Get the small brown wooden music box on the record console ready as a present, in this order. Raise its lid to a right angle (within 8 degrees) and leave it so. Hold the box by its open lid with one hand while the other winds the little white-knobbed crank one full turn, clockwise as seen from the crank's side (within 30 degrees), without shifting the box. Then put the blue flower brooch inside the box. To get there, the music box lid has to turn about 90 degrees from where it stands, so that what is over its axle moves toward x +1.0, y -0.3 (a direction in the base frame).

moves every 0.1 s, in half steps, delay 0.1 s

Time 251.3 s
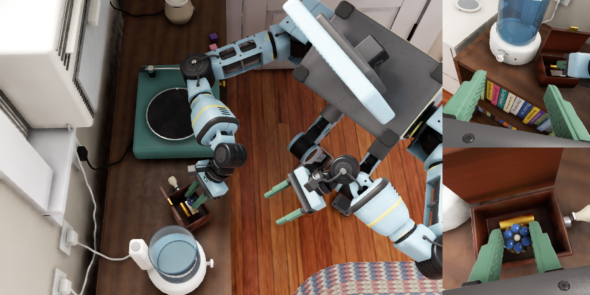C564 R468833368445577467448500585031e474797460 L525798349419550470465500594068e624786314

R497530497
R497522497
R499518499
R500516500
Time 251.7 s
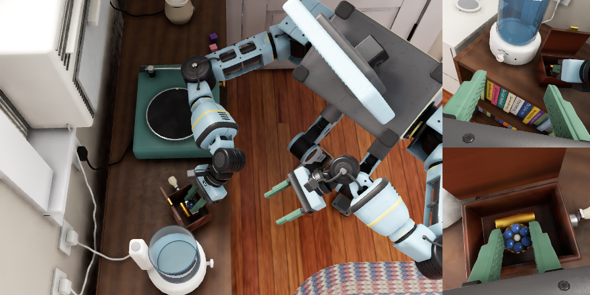C564 R467839368445577467448500585031e474800460 L525798350419550470465500594068e624786314

hold
hold
hold
R500500500500500500513
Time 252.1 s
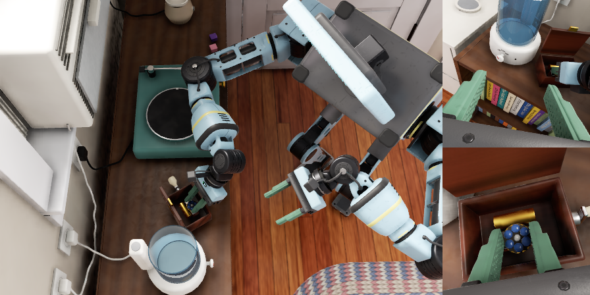C564 R467840368445577467448500585031e475801460 L525798350419550470465500594068e624786314

hold
hold
hold
R503492503
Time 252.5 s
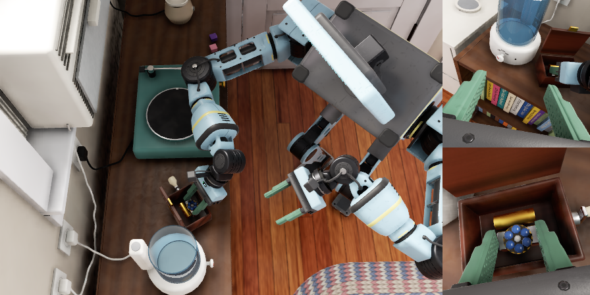C564 R467840368445577467448500585044e475801460 L525798350419550470465500594068e624786314

R509480505
R514464508
R517454511500500500503
R525442515500500500513e496468502
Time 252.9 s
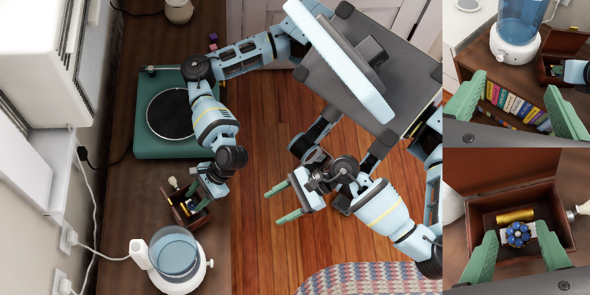C564 R470835369445577466448500585045e474799460 L525798350419550470465500594068e624786314

R532430519e496460499
R536422520500500500509
R536424520
R529434516501500499504
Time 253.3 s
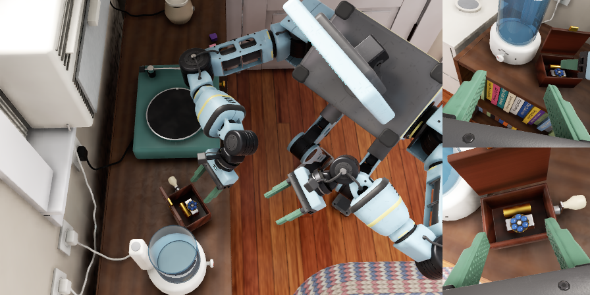C564 R477820373445576466448500585066e473792461 L525798349419550470465500594068e624786314

R520452511
R513474507
hold
hold
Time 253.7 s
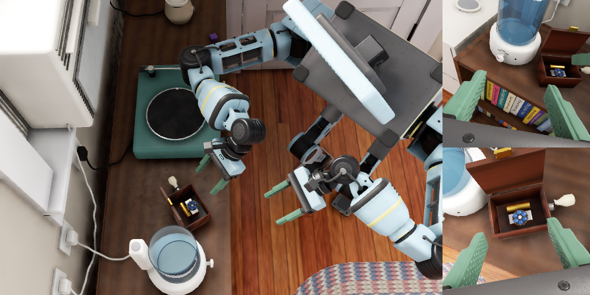C564 R481811376446577467447500585070e473787460 L525798349419550470465500594068e624786314

hold
hold
hold
hold
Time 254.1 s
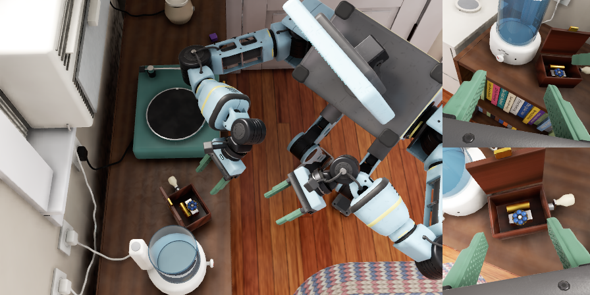C564 R481811376446577467448500585070e473787459 L525798350419550470465500594068e624786314

hold
hold
hold
hold
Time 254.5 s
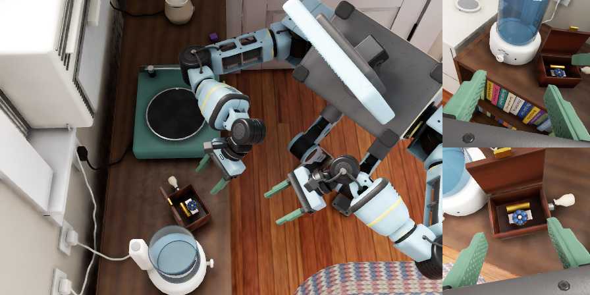C564 R481811376446577467448500585070e473787459 L525798350419550470465500594068e624786314

hold
hold
hold
hold
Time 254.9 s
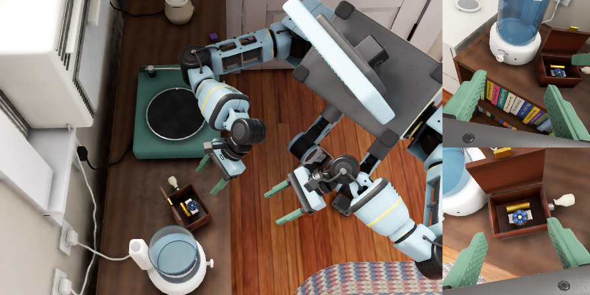C564 R481811376446577467448500585070e473787459 L525798350419550470465500594068e624786314

hold
hold
hold
hold
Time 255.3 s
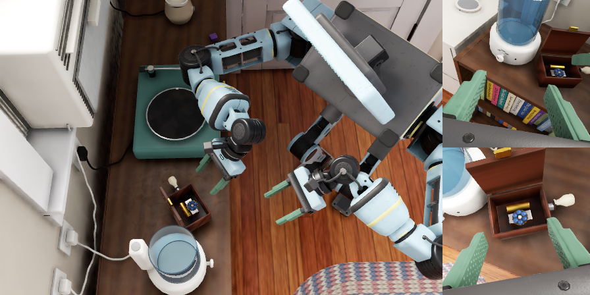C564 R481811376446577467448500585070e473787459 L525798350419550470465500594068e624786314

done
